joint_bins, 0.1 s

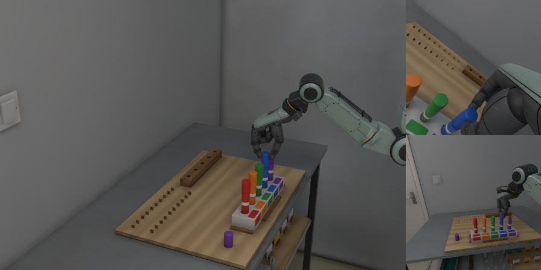R joints -31 -3 130 -12 -92 15, 465 206 172, 0 0 -100, 98 20 0, 9, tips 20 36 148, 22 74 150, 8 54 76, -14 52 68. Torso joints 700. Base. Camera -293 1582 899, 54 -74 -39, -81 -59 0

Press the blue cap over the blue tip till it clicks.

128 126 126 128 132 129 0 128 128 128 128 128 128 128 128 128 128 128 128 128 128 128 128
